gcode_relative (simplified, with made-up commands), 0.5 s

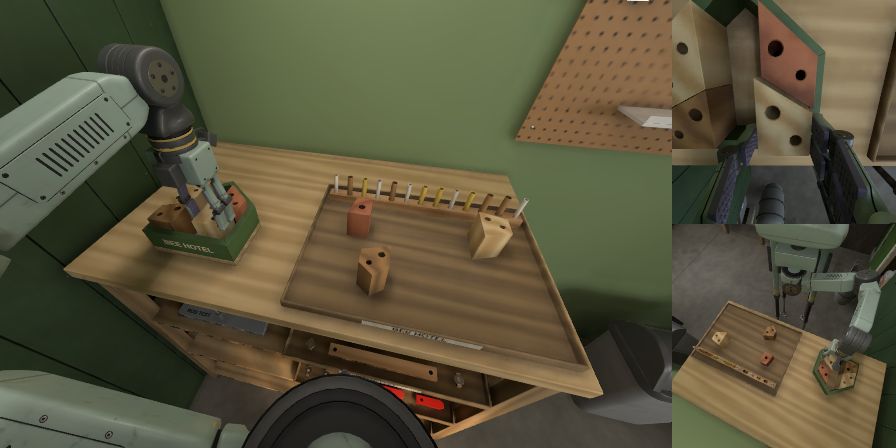R 599 265 110, 0 0 -100, -19 -98 1, 55. Base. Head 2 45. Camera 238 3 451, 71 2 -70, 3 -100 0

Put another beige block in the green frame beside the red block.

G91 G1 X-2.1 Y-4.4 Z-12.7 A-0.1 B0.0 C-0.2 S46.2
